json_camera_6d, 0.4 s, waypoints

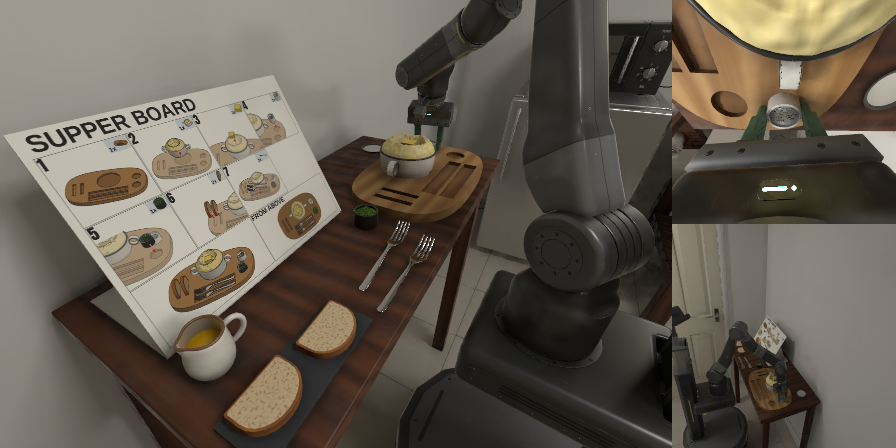R 263 -227 944, 13 69 71, -90 -22 38, 47. Base. Camera 365, -2 -84 -54
{"arm": {"position": [0.263, -0.227, 0.944], "rotation": [-0.414, 0.692, -0.592, -0.901, -0.215, 0.377], "gripper": 0.047}, "base": [0.000, 0.000, 0.000]}

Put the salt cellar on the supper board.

{"arm": {"position": [0.263, -0.227, 0.943], "rotation": [-0.414, 0.696, -0.588, -0.901, -0.219, 0.375], "gripper": 0.058}, "base": [0.000, 0.000, 0.000]}
